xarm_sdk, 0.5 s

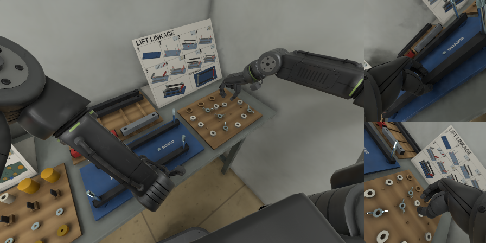R 516 -365 121, 0 0 -100, 85 53 0, 20, tips 13 23 104, 20 55 105, 5 55 105, -8 34 55, -17 33 50. L 364 9 32, 11 3 -99, -96 -27 -11, 15, tips 12 -25 104, 20 -53 105, 6 -53 105, -8 -35 47, -18 -35 43. Base. Head -20 50. Camera 126 -29 540, 60 -22 -77, -34 -94 0
right.set_servo_cartesian([515.6, -364.9, 121.4, 179.9, 0.3, 122.3])
right.set_gripper_position(207)
right.move_thumb(12.9, 23.0, 104.2)
right.move_index(19.6, 55.0, 105.1)
right.move_middle(5.0, 55.5, 105.3)
right.move_ring(-7.9, 34.3, 55.1)
right.move_little(-17.4, 32.6, 50.1)
left.set_servo_cartesian([364.1, 8.6, 31.8, -173.5, -0.2, -74.0])
left.set_gripper_position(162)
left.move_thumb(12.5, -25.4, 104.3)
left.move_index(19.6, -53.3, 105.1)
left.move_middle(5.6, -53.5, 105.1)
left.move_ring(-8.0, -35.1, 47.1)
left.move_little(-18.2, -34.8, 42.8)
base.move(0.0, 0.0, 0.0)
head.move(-20.2, 49.8)

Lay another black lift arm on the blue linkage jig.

right.set_servo_cartesian([474.6, -316.2, 125.2, 179.9, 0.2, 132.0])
right.set_gripper_position(335)
right.move_thumb(12.9, 17.0, 104.2)
right.move_index(19.6, 62.0, 105.1)
right.move_middle(5.0, 61.5, 105.3)
right.move_ring(-8.0, 34.4, 54.6)
right.move_little(-17.7, 33.1, 49.6)
left.set_servo_cartesian([363.3, 8.5, 37.5, -173.5, -0.2, -74.0])
left.set_gripper_position(196)
left.move_thumb(12.5, -23.4, 104.6)
left.move_index(20.0, -55.5, 105.3)
left.move_middle(5.7, -55.8, 105.4)
left.move_ring(-8.1, -34.4, 47.7)
left.move_little(-17.9, -34.8, 42.8)
base.move(0.0, -0.1, 0.0)
